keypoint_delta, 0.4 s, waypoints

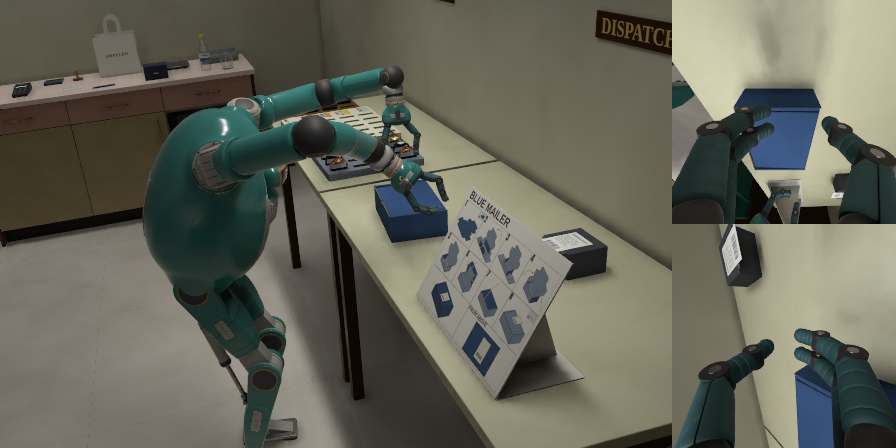R 212 735 1704, 73 68 -6, -68 73 -7, 22, tips 0 -20 145, 12 19 147, -12 19 147. L 141 712 2075, 3 97 -24, 100 -1 8, 55, tips 0 52 146, 12 -22 147, -12 -18 147. Base. Camera 879, -4 41 91, 100 9 0

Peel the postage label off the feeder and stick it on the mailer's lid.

R560531442525451486533469485t500500500i500500500m500500500 L494491463484509557501507556t500500500i500509500m500508500 B500500500
